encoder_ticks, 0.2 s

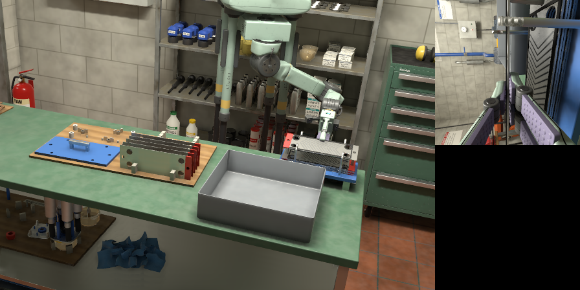R joints -100 66 93 126 112 22 89, 760 117 128, 90 -40 -19, -17 8 -98, 3. Torso joints 603. Base. Camera 2413 -536 870, -90 14 -42, 13 99 7
907,2804,3104,3482,3319,2303,3064,3,603,0,0,2048

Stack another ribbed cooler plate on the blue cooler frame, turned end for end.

899,2792,3138,3470,3320,2278,3092,0,603,0,0,2048
